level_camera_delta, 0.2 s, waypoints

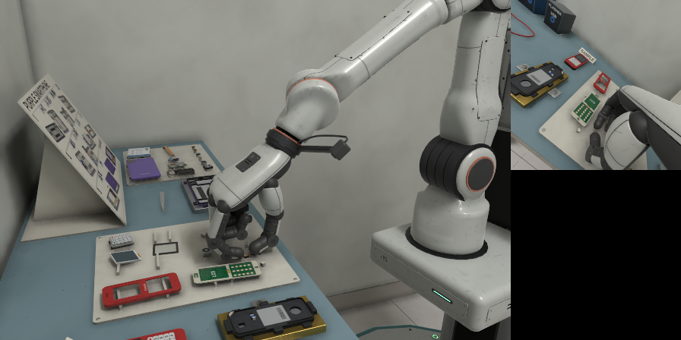R -21 392 654, 0 100 1, -92 0 -40, 0, tips 24 51 155, 26 82 156, 8 62 105, -14 57 94, -30 55 85. Base. Camera 394, 0 34 94, 100 1 0

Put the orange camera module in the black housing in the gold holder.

R500503500500498500500t500500500i500500500m500500500r500501499l500500500 B500500500
